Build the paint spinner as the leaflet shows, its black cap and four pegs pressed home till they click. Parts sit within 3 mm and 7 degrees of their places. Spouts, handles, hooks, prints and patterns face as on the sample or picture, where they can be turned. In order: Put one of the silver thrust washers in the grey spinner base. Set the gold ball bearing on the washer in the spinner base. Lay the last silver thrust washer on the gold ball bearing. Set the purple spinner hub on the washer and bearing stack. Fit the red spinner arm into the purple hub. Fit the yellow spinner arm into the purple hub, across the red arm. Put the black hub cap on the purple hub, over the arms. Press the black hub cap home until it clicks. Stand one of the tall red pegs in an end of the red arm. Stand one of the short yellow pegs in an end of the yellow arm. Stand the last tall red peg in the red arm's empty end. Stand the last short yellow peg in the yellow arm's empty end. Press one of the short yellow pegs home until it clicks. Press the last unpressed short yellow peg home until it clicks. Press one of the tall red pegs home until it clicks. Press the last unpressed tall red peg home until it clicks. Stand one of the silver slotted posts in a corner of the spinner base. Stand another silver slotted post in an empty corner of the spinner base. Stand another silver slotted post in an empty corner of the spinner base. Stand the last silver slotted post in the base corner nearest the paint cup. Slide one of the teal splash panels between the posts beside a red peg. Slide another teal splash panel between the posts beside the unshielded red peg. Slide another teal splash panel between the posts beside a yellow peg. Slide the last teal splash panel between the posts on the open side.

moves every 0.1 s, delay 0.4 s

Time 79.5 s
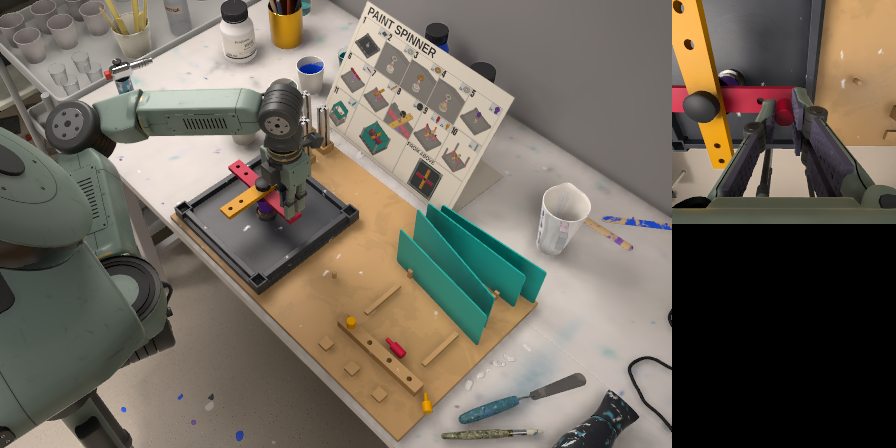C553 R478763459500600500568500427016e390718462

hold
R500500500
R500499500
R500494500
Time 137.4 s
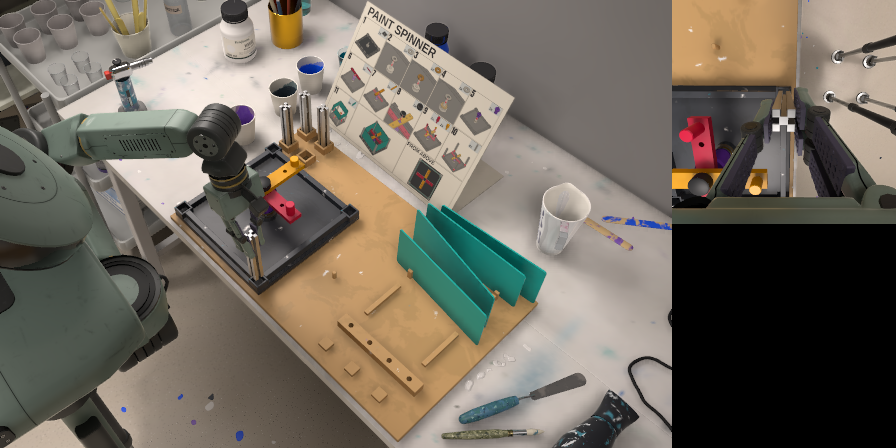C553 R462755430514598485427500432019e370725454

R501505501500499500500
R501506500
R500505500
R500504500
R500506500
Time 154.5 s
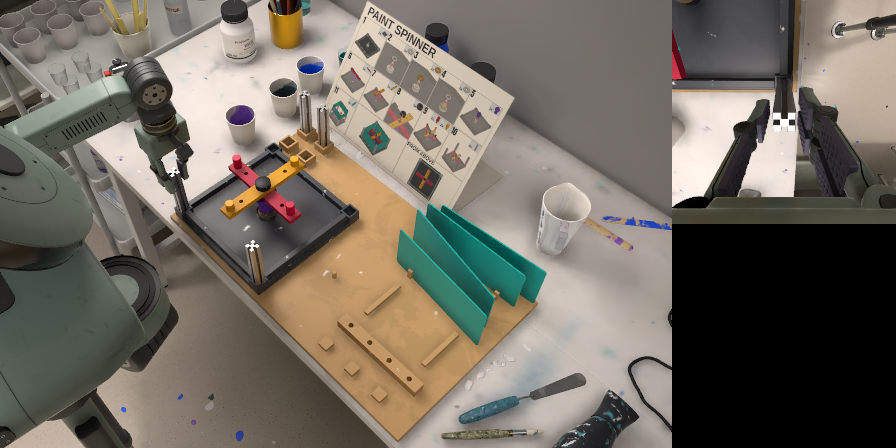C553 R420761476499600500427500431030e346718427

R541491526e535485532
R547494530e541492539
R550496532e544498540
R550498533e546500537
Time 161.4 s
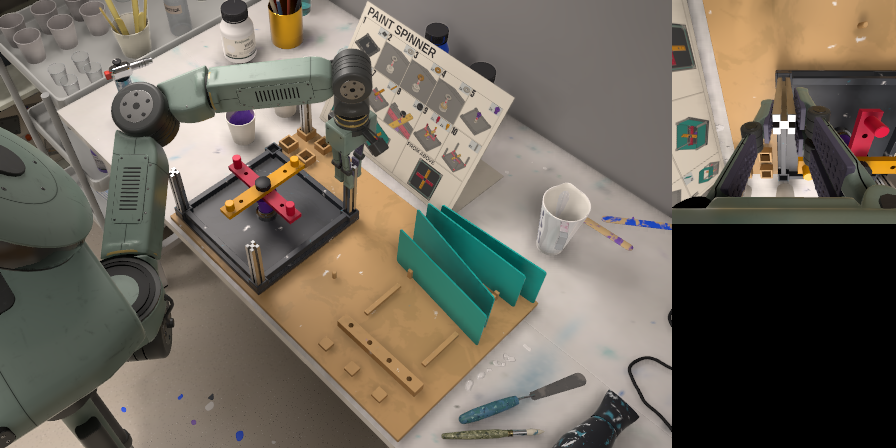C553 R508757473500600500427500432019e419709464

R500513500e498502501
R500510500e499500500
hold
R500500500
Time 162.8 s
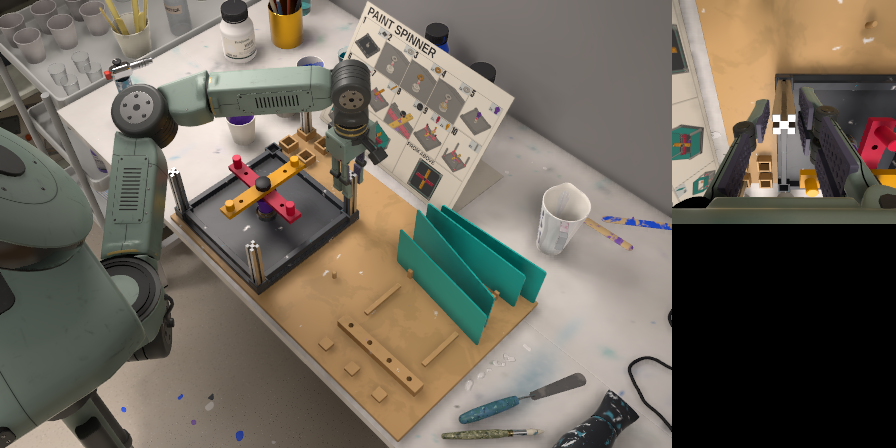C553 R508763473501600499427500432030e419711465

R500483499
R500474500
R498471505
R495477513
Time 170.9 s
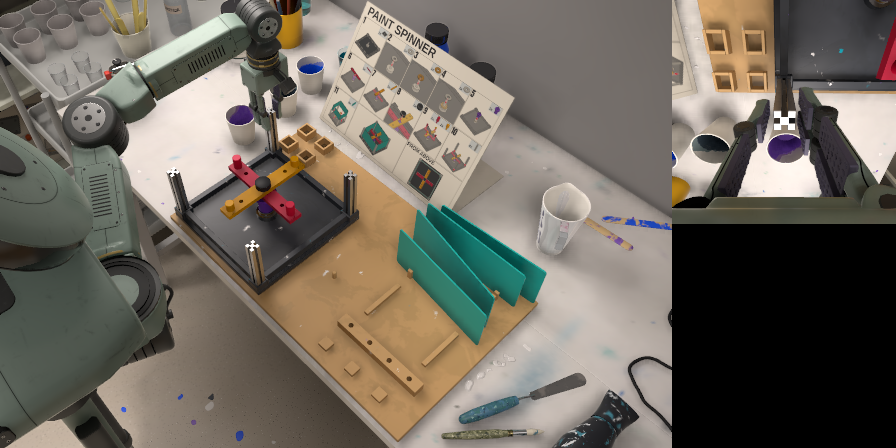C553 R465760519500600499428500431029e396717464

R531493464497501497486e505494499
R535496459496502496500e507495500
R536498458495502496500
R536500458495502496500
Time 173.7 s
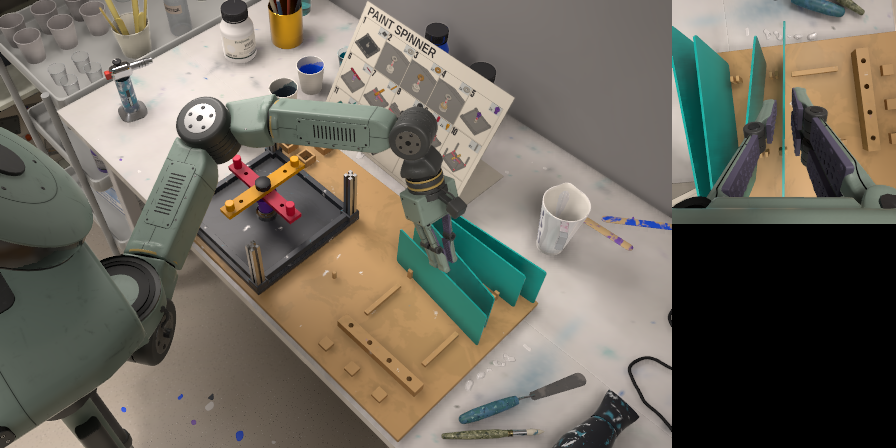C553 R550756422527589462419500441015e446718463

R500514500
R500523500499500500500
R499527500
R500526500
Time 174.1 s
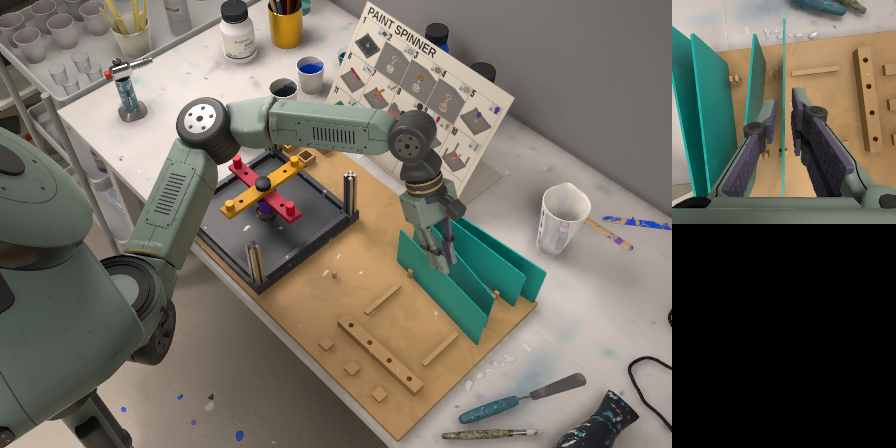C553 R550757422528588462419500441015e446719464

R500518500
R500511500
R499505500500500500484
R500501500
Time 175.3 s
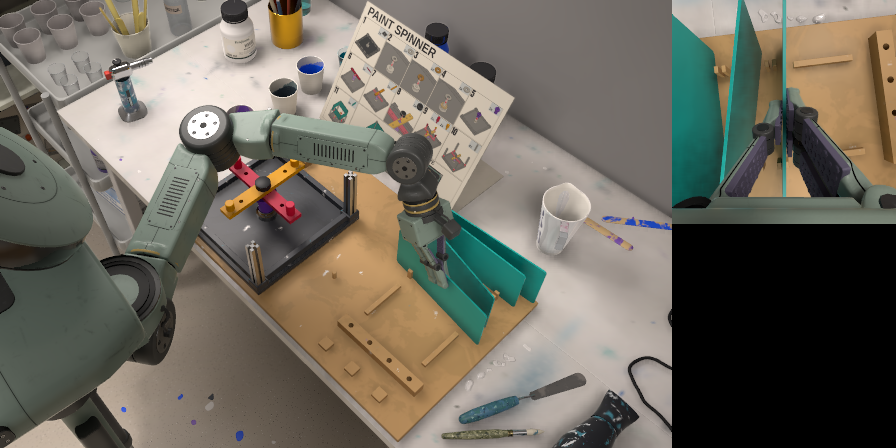C553 R550771422528588461419500441002e445725466

R499457500
R494463502500496500500
R487471506500490500500e483487500
R475477512500481500500e465492506
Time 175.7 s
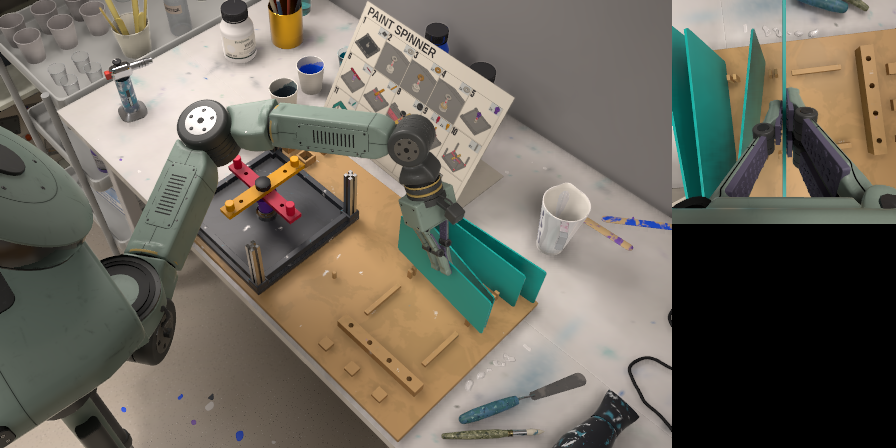C553 R550758422528588462419500441002e445721464

R465480517500473500500e453495508
R459483519500469500500e447496507
R457485520500467500500e448501506
R458487521500467500500e451498501
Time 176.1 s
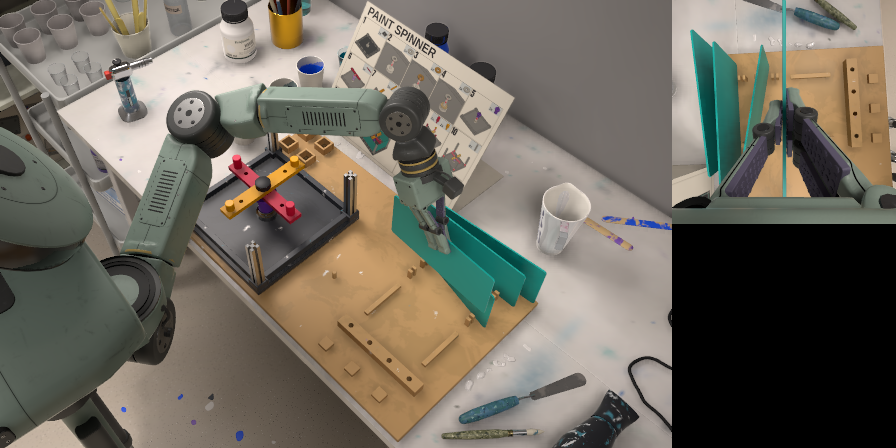C553 R546744424531588465425500434002e443713463

R457489521500466501500e454498498
R456489521499466501500e454493493
R456490521499467501500e459495492
R456490521500467501500e462495491
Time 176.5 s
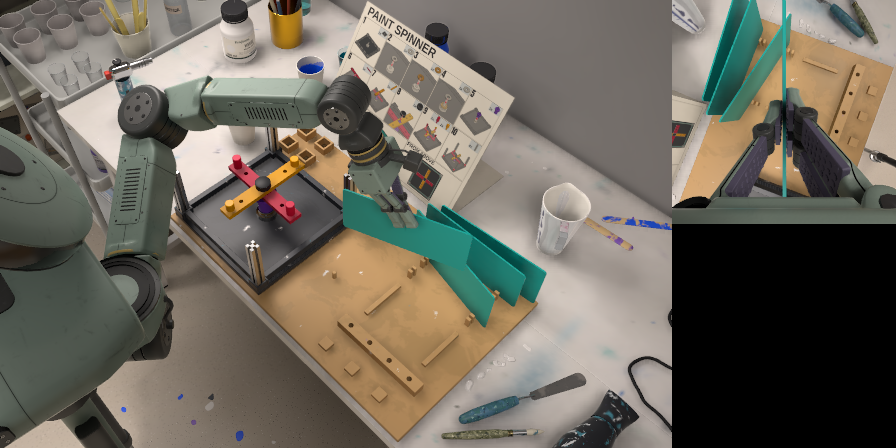C553 R529737431544588482461501408002e422712465

R456491521500467501500e464493488
R456492521500466501500e469497490
R457494521500467501500e471496488
R462498518500470500500e472492485
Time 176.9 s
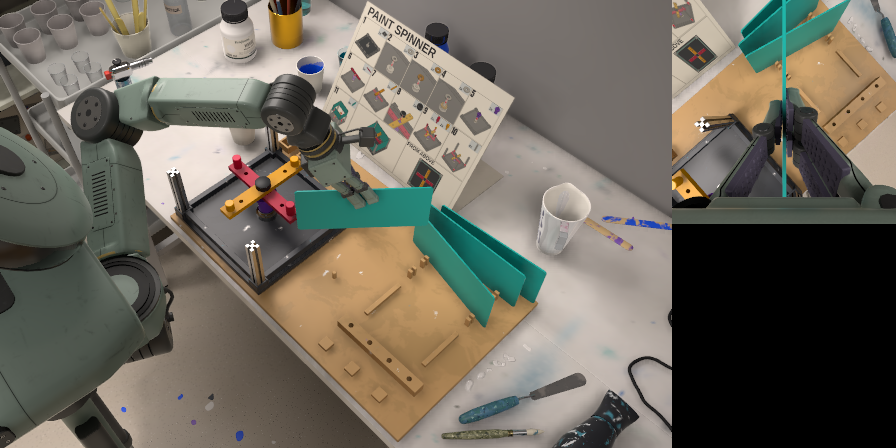C553 R511732440548588504508500400002e403710463

R467502516500475500500
R479507509500484501500
R489510505499492501500
hold
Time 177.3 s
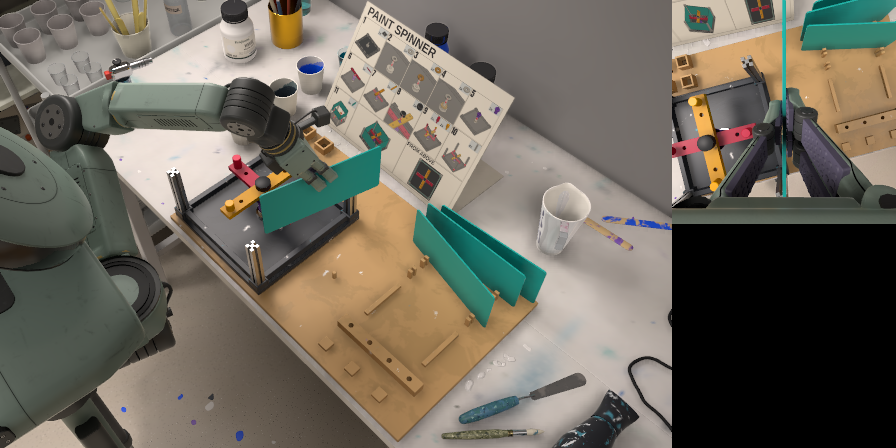C553 R493729448541588525553500415002e389709458

hold
R500500500
hold
hold
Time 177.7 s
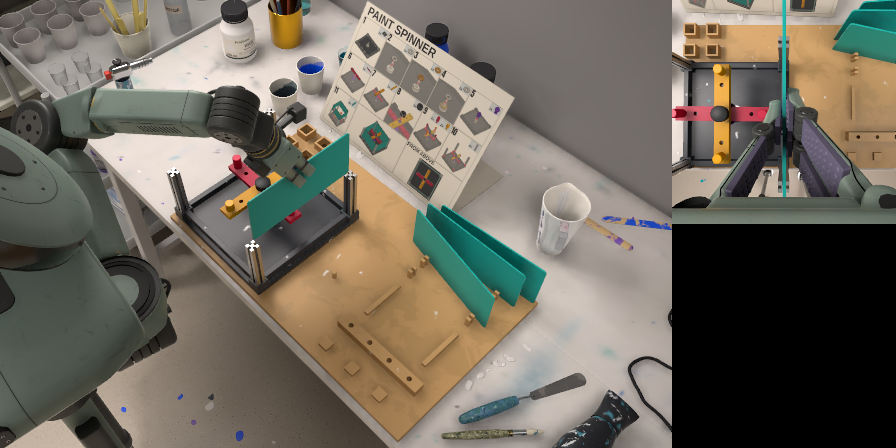C553 R485732451534588532569500427002e381707454

R500502500500500501500
R500504500499500502500
R501504500
R501502500499500501500
R501502500499500501500
R501504501498500501500
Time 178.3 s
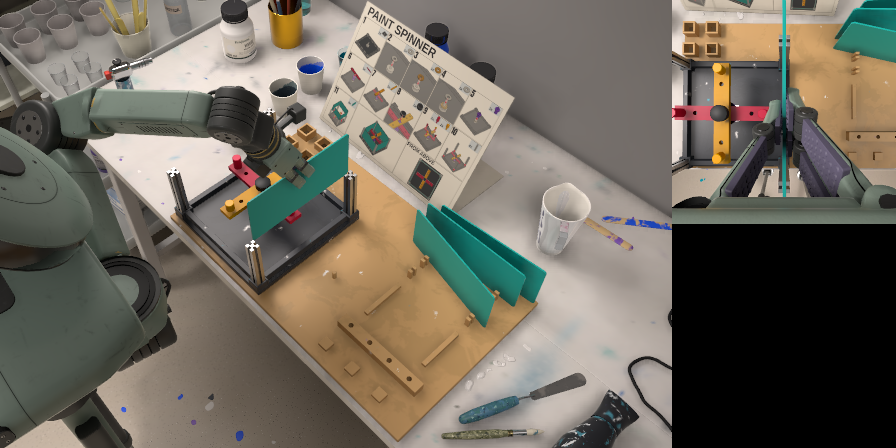C553 R485733451534588532569500427002e381707454

R502505503499500501500
R503505503
R502505502
R500506500501500499500
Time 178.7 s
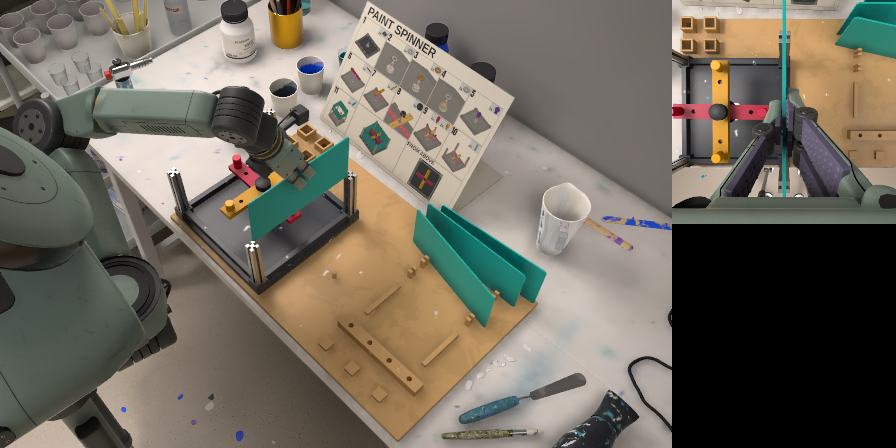C553 R485734451532589531569500427002e382707454

R498507498502500498500
R497508496502500497500
R497506497502500498500
hold
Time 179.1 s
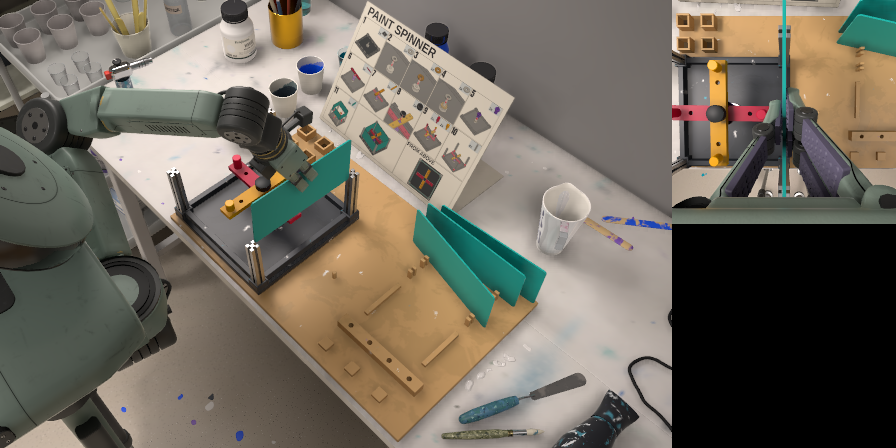C553 R486736452531590530568500427002e383707455

hold
hold
R500504500
R500510500
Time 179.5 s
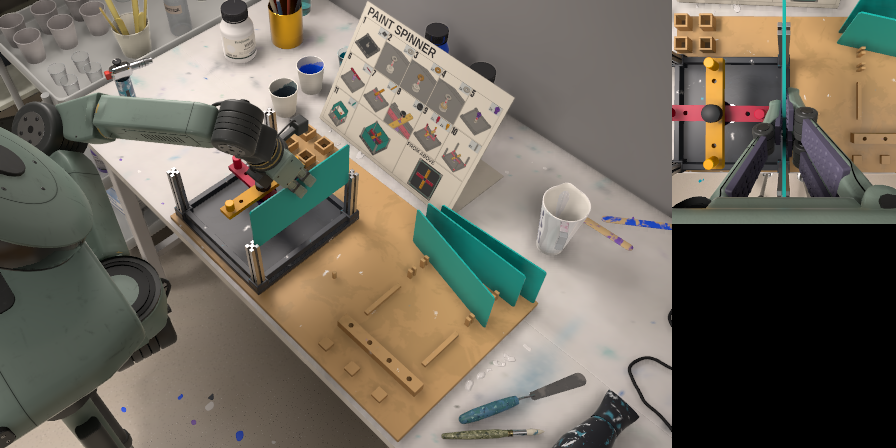C553 R485739451534588532569500427002e380709454

R500519500
R499526500
R499530500
R500532500
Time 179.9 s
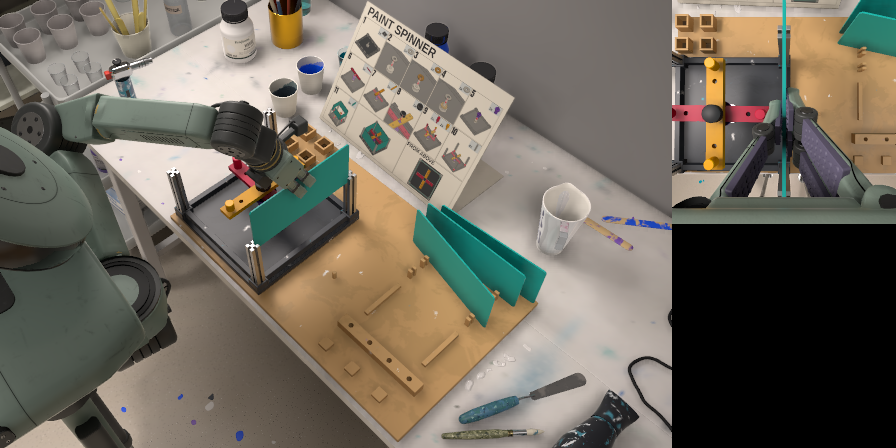C553 R485740451534588533569501427002e380710454

R500532499
R500529499
R500522500
R500515500
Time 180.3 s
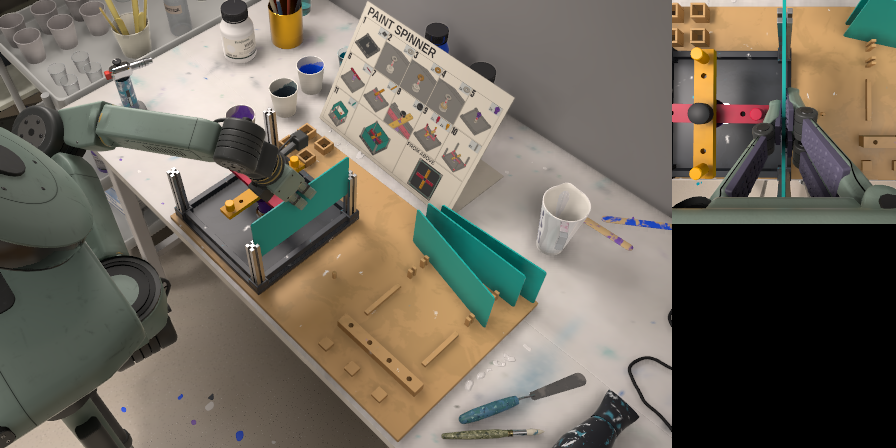C553 R485749452534588533569501427002e379713455

R500507500
R500503500500500500510
R500501500500500500508
hold
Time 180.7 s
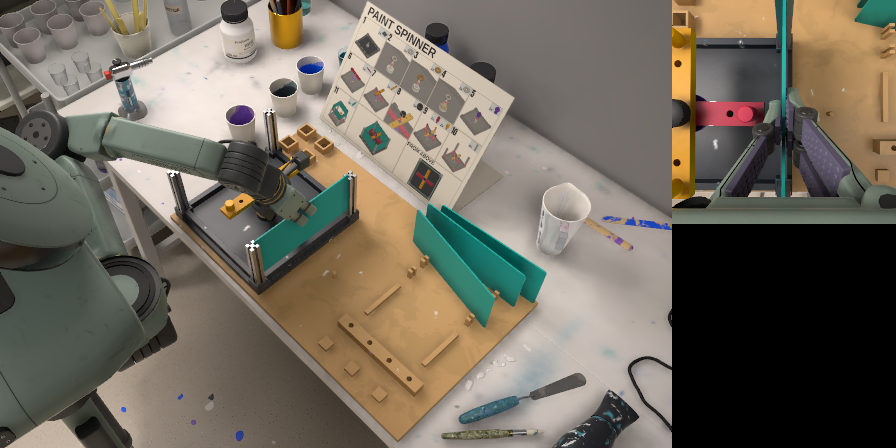C553 R485761451534588533569501427002e378718457

hold
R500499500
R500493500
R500485500
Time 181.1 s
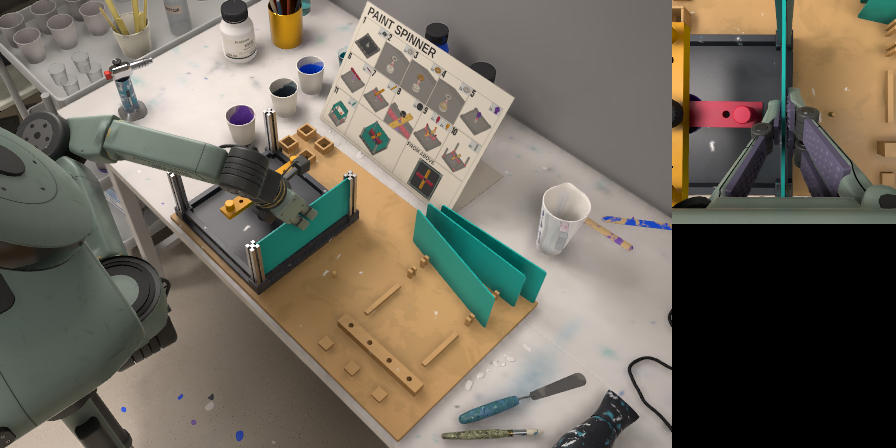C553 R485764451534588533569501427008e378718457

R500475500
R501471499500501500500
R510475497499507500500
R521482494499515501503
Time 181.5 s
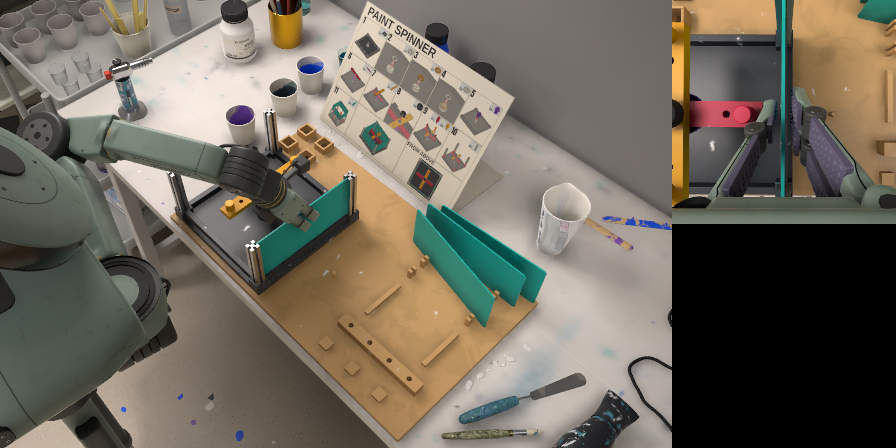C553 R485763451534588533569501427014e378718457

R534490491498524503503
R543494489498530504500
R546497488498532504500
R547499487499534503500
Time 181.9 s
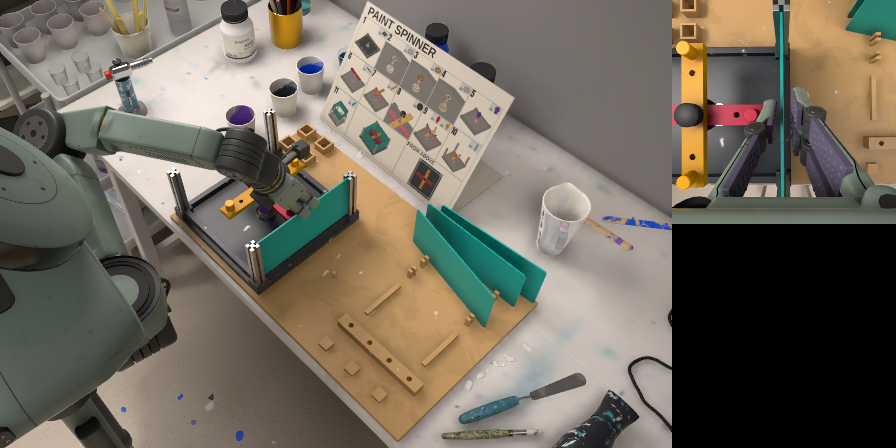C553 R487752451535588531566500425014e380715456

R548501486500534503500
R548502486500535504500e558514512
R548502487500535504500
R546503488501534503500
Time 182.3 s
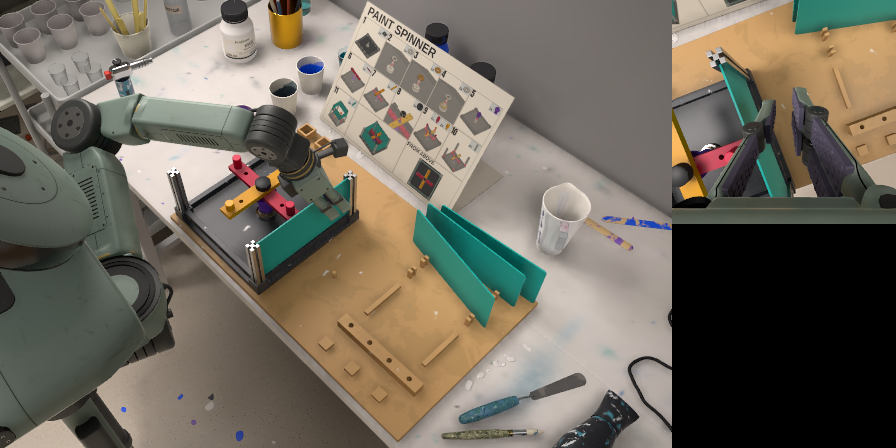C553 R503749447539591514532500405017e395717464

R546503487502534503500
R546504487503533503500
R547505487503534503500
R547507487503534503500
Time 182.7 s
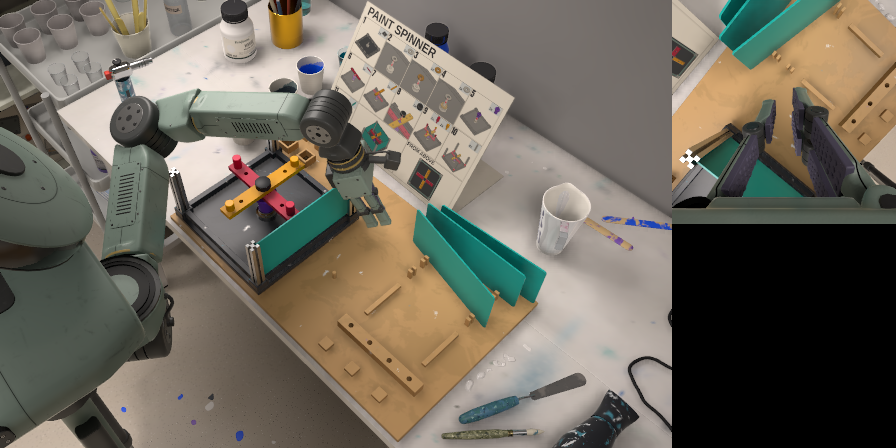C553 R522749442536593494483500401017e419722469

R542510489503531502500
R534513491503525501500
R522514495502516500500
R510513498502507500500
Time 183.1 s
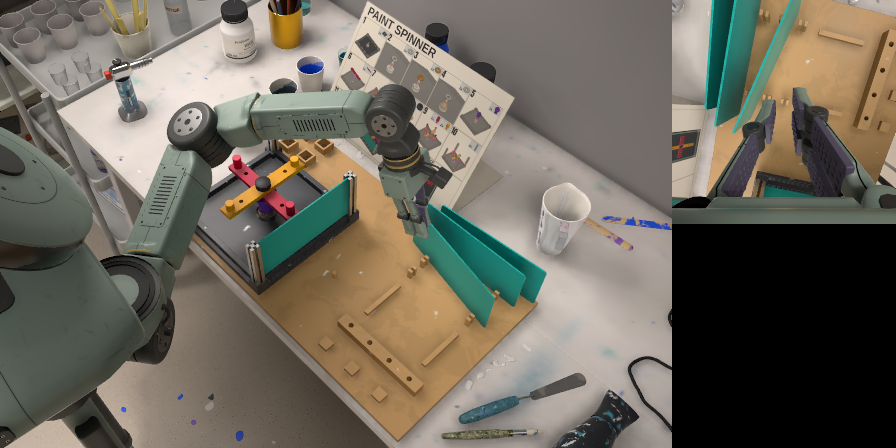C553 R542751437524595481439500420017e444724466

R502508501
hold
hold
hold
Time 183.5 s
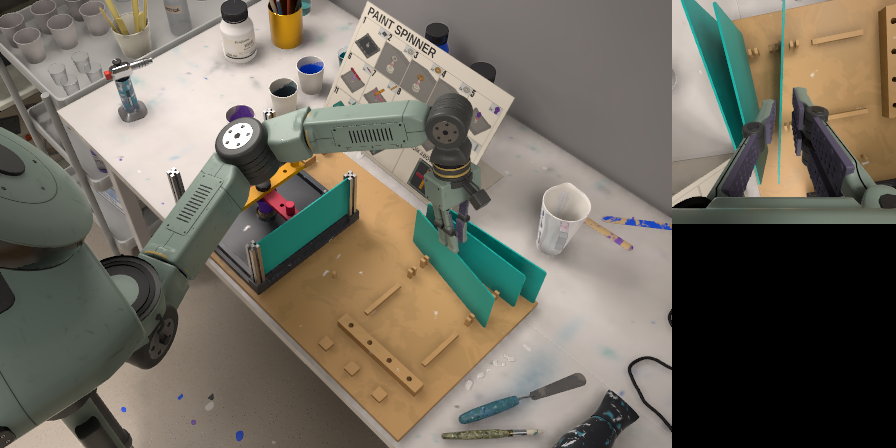C553 R556756433513596477415499448017e463726458

R500505500
R500512500
R499521500
R499527500499500499500
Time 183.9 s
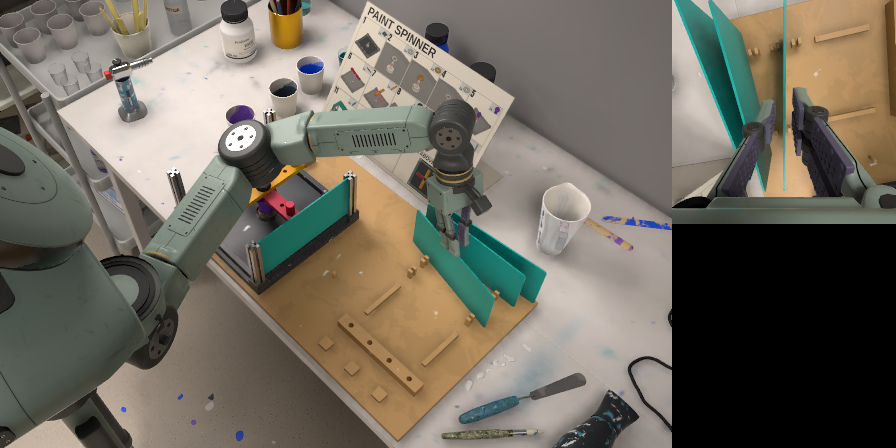C553 R557758433513597478414500449017e463727458

R500524500
R500518500
R500510500
hold
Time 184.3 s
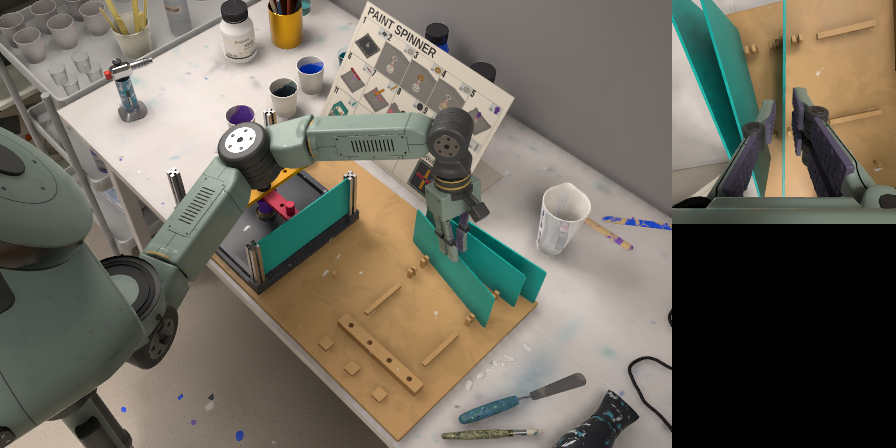C553 R556764433513597478414500449017e463729459

hold
R500500500500500500483
hold
hold
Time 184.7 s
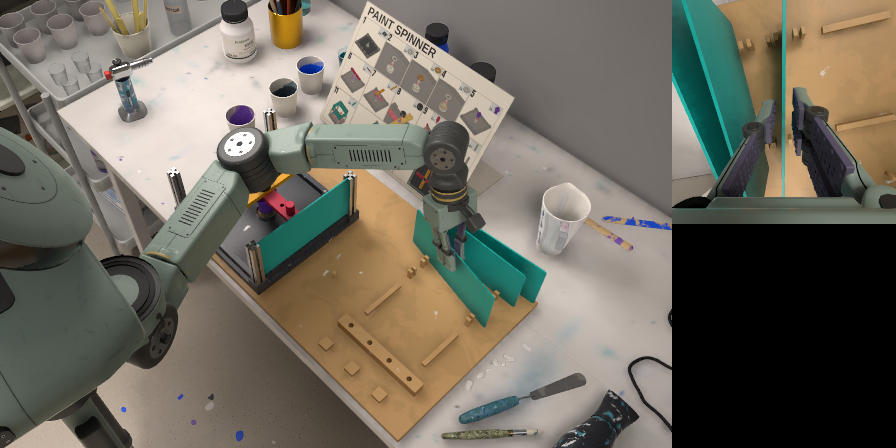C553 R556771433514596477414500449017e461734461

hold
hold
hold
hold
hold
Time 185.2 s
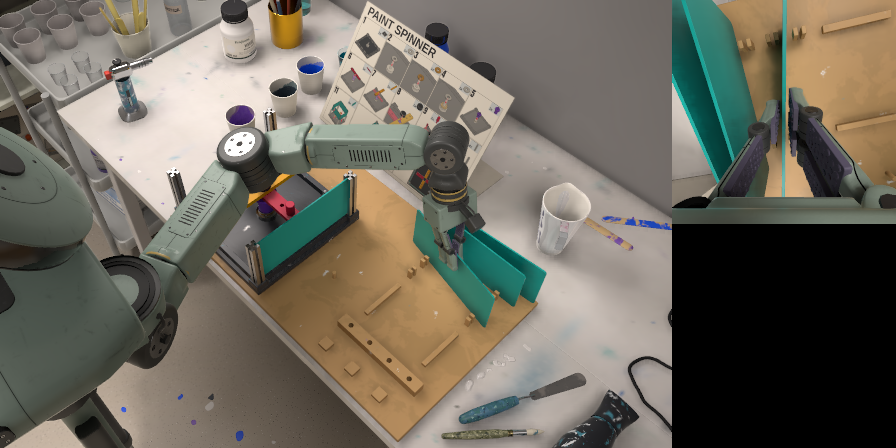C553 R556771433514596477414500449005e461734461

R500499500
R500492500
R500483500
R500469500
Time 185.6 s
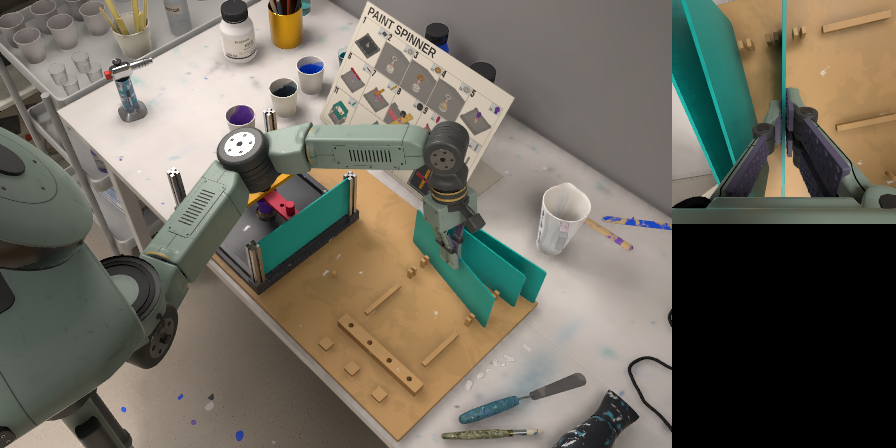C553 R556771433514596477414500449002e461734461

R500459500
R500451500
R498450501500499500500
R489454506501495500500
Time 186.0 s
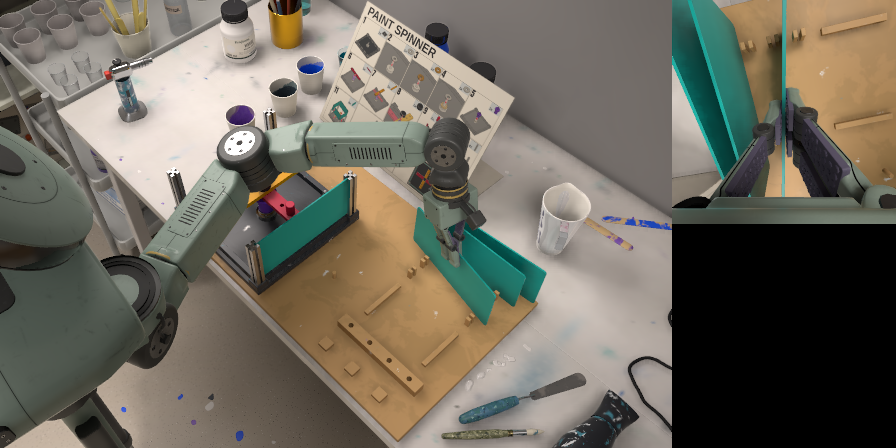C553 R557768433514596477414500449002e462732460

R478461512500490500500
R467472519500486500500
R460479524500482501500
R457485526500480501500
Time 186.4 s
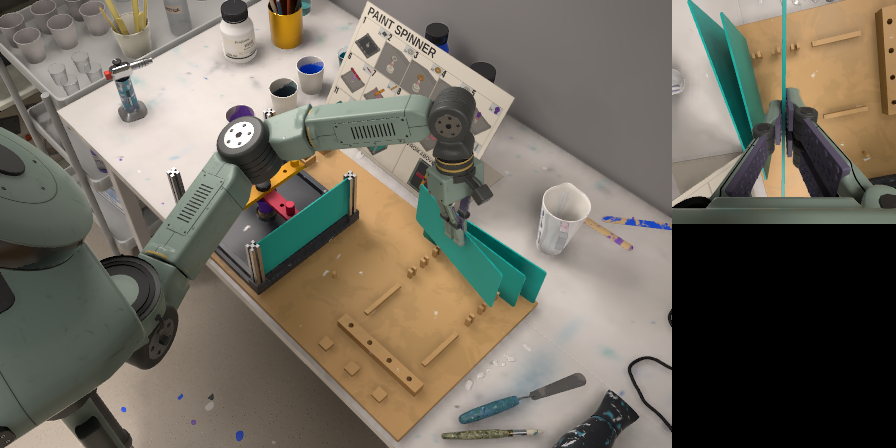C553 R556749433514596477414500448002e464723457

R457487525499480500500
R455490526499480500500
R456492525500481501500
R457494525500481501500e456500506
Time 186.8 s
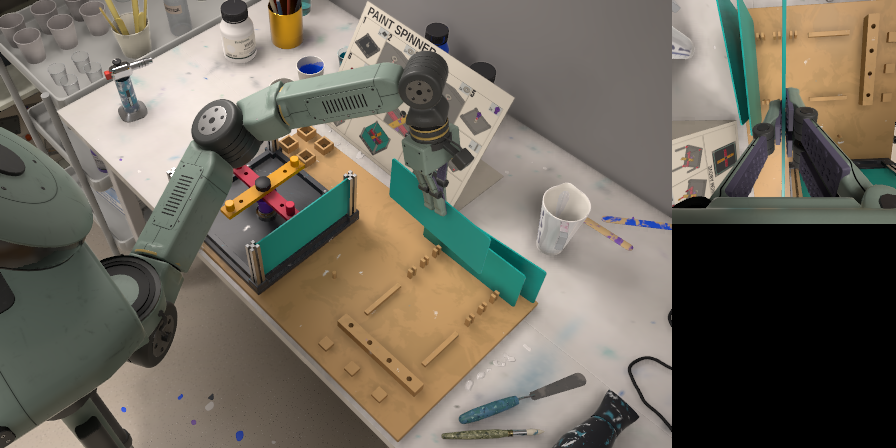C553 R544736440518596481426501433002e451716461

R456495526500480501500
R455496527499480501500
R456496526499480501500
R457496525500480500500
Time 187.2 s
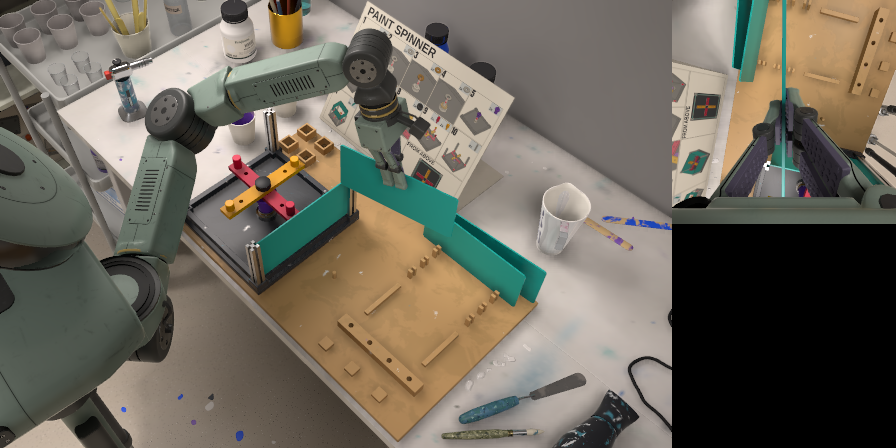C553 R526732450523596487448501415002e431714465

R457497525500480500500
R456497526500480501500
R456497525500481501500
R457497525500481501500
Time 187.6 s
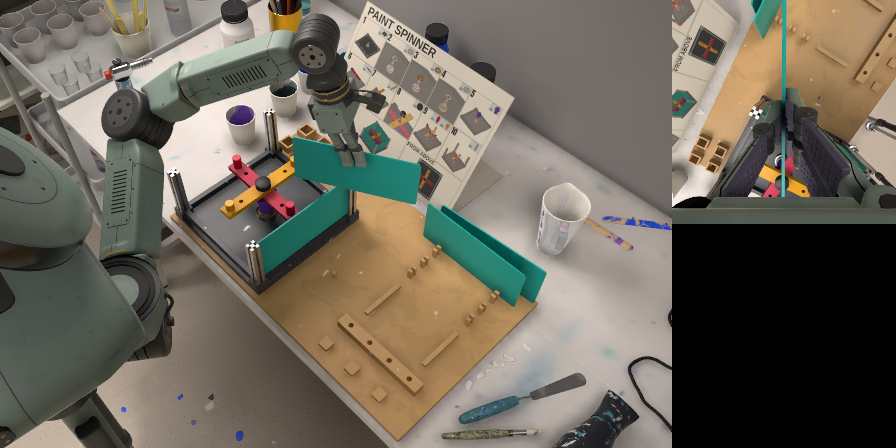C553 R507730461526596493474500403002e412714466

R456498526500480500500
R455499526500480500500
R456499525500480500500
R457498525500480501500
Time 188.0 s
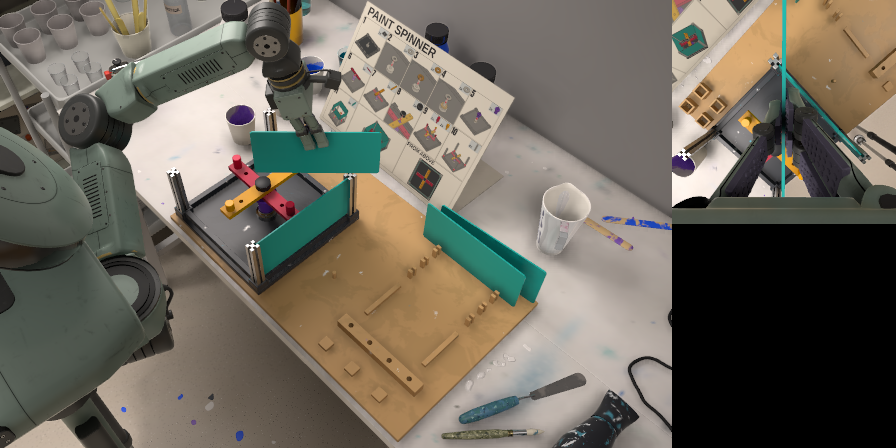C553 R489729471527596501502500400002e395714462

R456499526500480501500
R455501526500480501500
R456502525500480500500
R461504523500482500500
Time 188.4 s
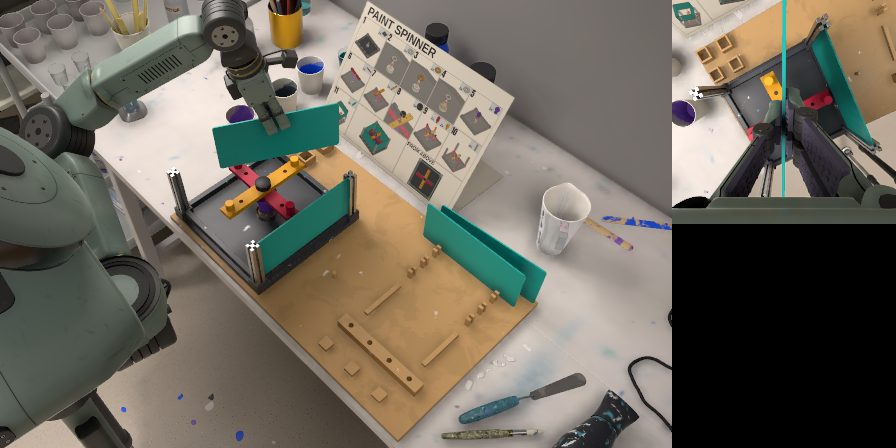C553 R471728481526596508530500405002e380715456

R467506519501485500500
R477509513500490501500
R488510506500495501500
hold
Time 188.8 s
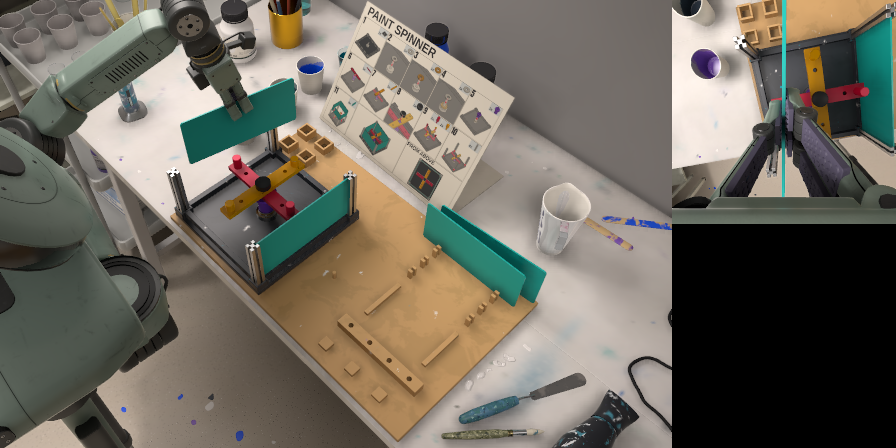C553 R453728491522596515556500417002e368715449

R500502500
hold
hold
R500502500499500501500
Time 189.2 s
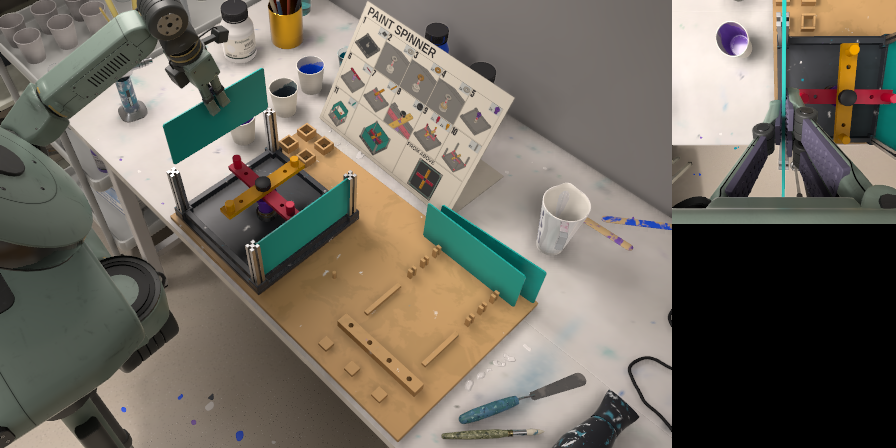C553 R442732497519597518568500427002e363717446

R500503500
R501503500499500501500
R501503500499500501500
R501503501499500502500
R501504501499500501500
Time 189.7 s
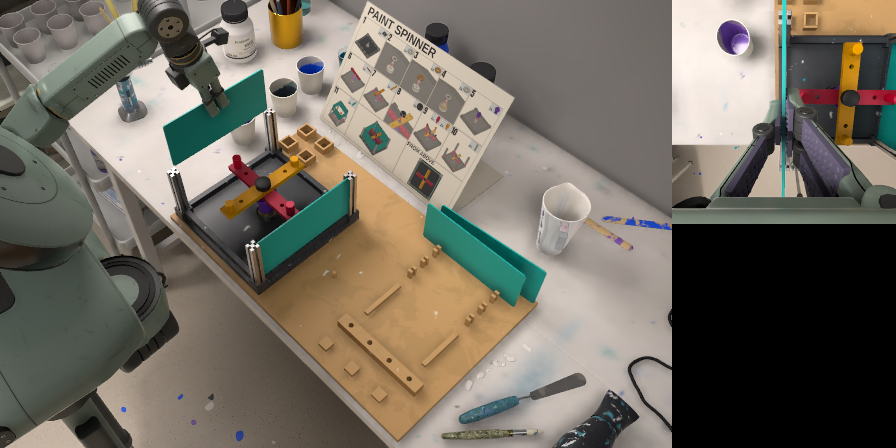C553 R442733497518597518569500427002e363717446

R502505502499500501500
R503505503
R502505502500500500500
R500506500501500499500e495499495
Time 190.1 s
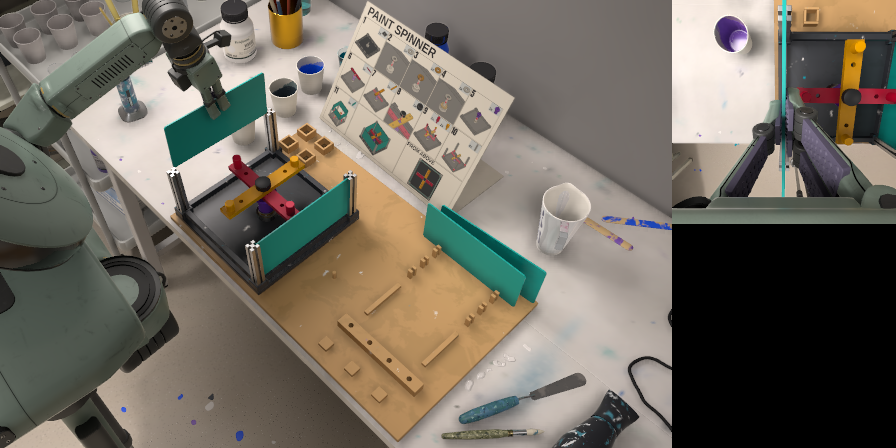C553 R443734497516597516569501427002e364717446

R498507498502500498500e489498490
R496507496502500497500e487498488
R497505497502500498500
R498503499501500499500
